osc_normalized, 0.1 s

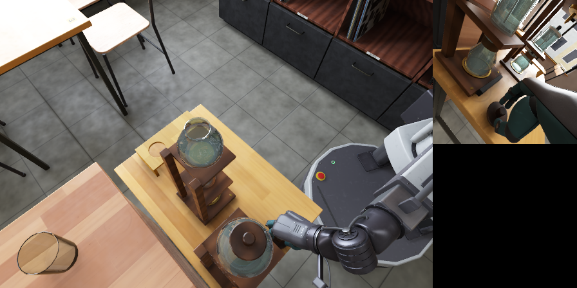R 631 95 34, -1 -1 -100, 64 -77 0, 29, tips 15 25 122, 24 69 123, 6 70 122, -9 31 78, -19 32 71. Base. Camera 817 157 789, -11 -46 -88, -96 27 -2

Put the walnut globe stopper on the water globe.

[0.000, 0.000, 0.000, 0.000, 0.000, 0.000, 0.54, 0.000, 0.022, 0.000, 0.000, -0.022, 0.000, 0.000, -0.019, 0.000, 0.000, 0.000, 0.000, 0.000, 0.000, 0.000, 0.000, 0.000, 0.000]
